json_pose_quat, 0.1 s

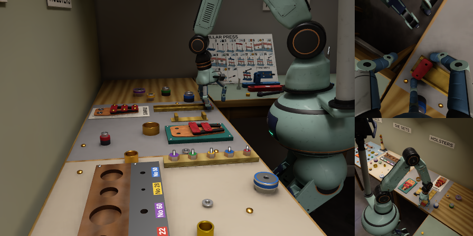R 284 -133 27, -24 -7 -97, 94 25 -25, 77, tips 0 -47 146, 40 23 146, -41 23 147. Base. Camera 271 1074 379, 13 -93 -33, -99 -13 0
{"arm": {"position": [0.284, -0.133, 0.027], "rotation": [0.072, -0.604, -0.787, 0.103], "gripper": 0.077, "thumb": [0.000, -0.047, 0.146], "index": [0.040, 0.023, 0.146], "middle": [-0.041, 0.023, 0.147]}, "base": [0.000, 0.000, 0.000]}

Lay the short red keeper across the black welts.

{"arm": {"position": [0.284, -0.133, 0.026], "gripper": 0.068, "thumb": [0.000, -0.042, 0.146], "index": [0.036, 0.020, 0.146], "middle": [-0.036, 0.021, 0.146]}}
